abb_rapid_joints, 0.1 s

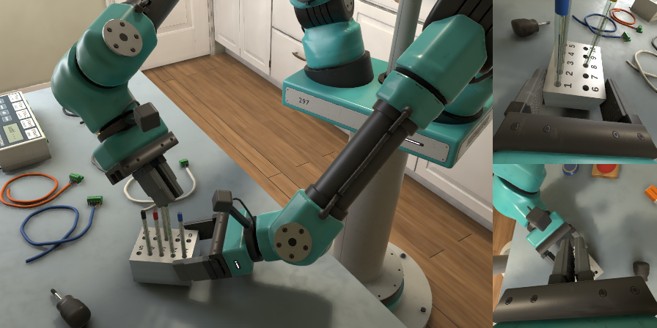R joints -15 63 47 25 67 95, 794 31 177, -2 69 -72, 100 2 -1, 6. L joints 1 61 79 94 40 37, 763 30 43, 54 -79 -31, -83 -56 0, 75. Camera 1120 450 606, -62 -52 -59, -64 77 0
T_ROB_R: MoveAbsJ [-14.9,63.1,46.6,25.1,67.4,94.7], vmax, fine, tool0;
T_ROB_R: g_MoveTo 5.6;
T_ROB_L: MoveAbsJ [1.2,60.9,79.4,94.1,40.3,36.6], vmax, fine, tool0;
T_ROB_L: g_MoveTo 75.0;

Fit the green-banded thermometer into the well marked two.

T_ROB_R: MoveAbsJ [-14.7,63.4,46.9,25.2,66.9,94.4], vmax, fine, tool0;
T_ROB_R: g_MoveTo 0.0;
T_ROB_L: MoveAbsJ [1.1,60.9,79.4,94.1,40.3,36.7], vmax, fine, tool0;
T_ROB_L: g_MoveTo 65.0;
